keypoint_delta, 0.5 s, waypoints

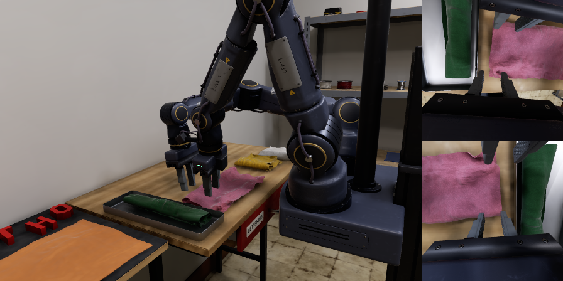R -82 360 910, 14 99 -4, -51 4 -86, 32. L -7 342 836, 2 97 23, 50 -21 84, 33. Base. Camera 1219, -1 24 97, 100 3 0

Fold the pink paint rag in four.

R498544511497502493497499493 L500500500 B500500500
